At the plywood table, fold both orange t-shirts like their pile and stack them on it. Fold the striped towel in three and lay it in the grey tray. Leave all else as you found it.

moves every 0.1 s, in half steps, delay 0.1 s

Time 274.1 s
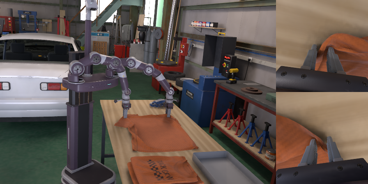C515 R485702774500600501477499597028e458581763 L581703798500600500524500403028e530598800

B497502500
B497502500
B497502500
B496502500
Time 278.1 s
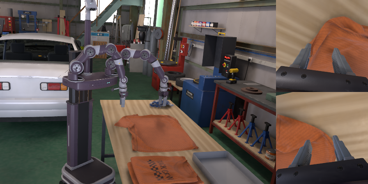C515 R477676771500600501477499597055e448556766 L565675797501600500549500413055e520567806

R467456416 L428456440501472502500
R468460418498500501505 L434458446501474502504
R467462422 L442460458499476502500
R468462426498498501504 L447460468499478502504
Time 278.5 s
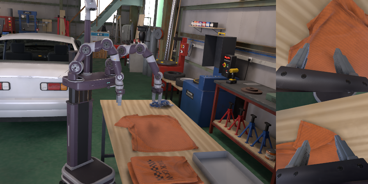C515 R470666754501600501477499597064e442546753 L551666784501600501566500425063e510555798

R466464427 L450462473499480502500
R466466427498498501504 L453464474500480500505
R464466427 L453464474500480500500
R464466425498498501504 L455466474499480502504
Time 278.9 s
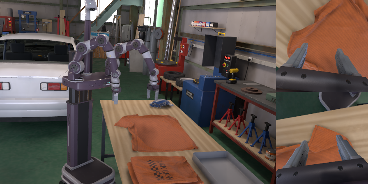C515 R463659738501600501476499597072e435538743 L541658778501600500577499436072e502546795

R461466424 L457466475499482502500
R461468424499498502504 L458468479501482502504
R459470422 L459470481501480502500
R458470420496498501504 L459470481500480500504
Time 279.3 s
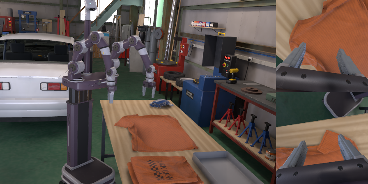C515 R455651722500600501474499597080e426533734 L532651773500600500585500448080e494539794

R456472421 L461472482500482500500
R454474422498498501504 L464474483499482502504
R454476422498496501500 L465474485499482502500
R454478420498498501504 L467476487500480500504
